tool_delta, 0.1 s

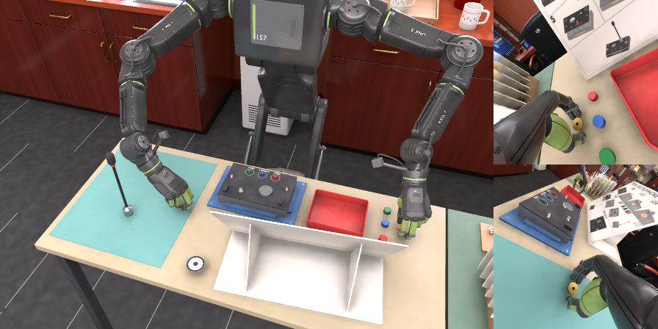R -226 970 846, 0 100 0, 88 0 -48, 31, tips 15 24 124, 24 70 125, 6 70 126, -10 40 62, -22 40 56. L 418 974 745, 0 100 0, 6 0 100, 31, tips 15 -24 124, 24 -69 126, 6 -69 126, -10 -42 58, -22 -41 53. Base. Camera 1789, -1 69 72, 100 2 0

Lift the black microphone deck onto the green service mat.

R500500498500500500500t500500500i499500501m500500500r500500502l501500502 L500500498500500500501t500500500i500498500m500499500r500501505l501501504 B500500500
